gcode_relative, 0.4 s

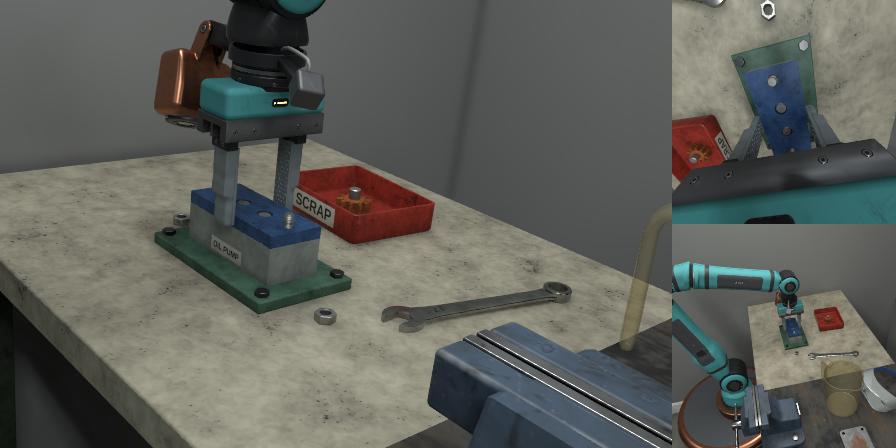R 386 19 63, 0 0 -100, -100 -1 0, 58. Camera -76 -586 339, 64 68 -35, 75 -65 11

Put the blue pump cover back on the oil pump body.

G91 G1 X-0.4 Y0.2 Z-0.2 A0.0 B0.1 C0.0 S73.3
